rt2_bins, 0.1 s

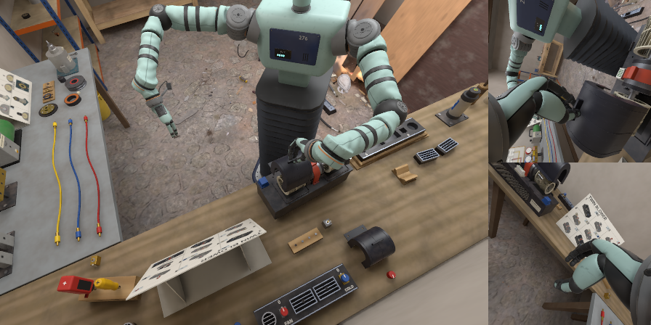R 469 -380 240, 0 0 -100, 64 77 0, 39, tips 13 13 104, 17 65 106, 3 65 106. L 492 124 299, 15 -31 -94, 81 58 -7, 1, tips 12 -29 104, 18 -45 105, 2 -42 104. Base. Camera 955 185 992, -48 -26 -84, -36 93 -8

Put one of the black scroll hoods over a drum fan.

0 128 128 128 128 128 128 130 128 128 128 128 128 128 128 128 128 128 129 126 131 131 130 255 128 128 128 128 128 128 128 128 128 128 128 128
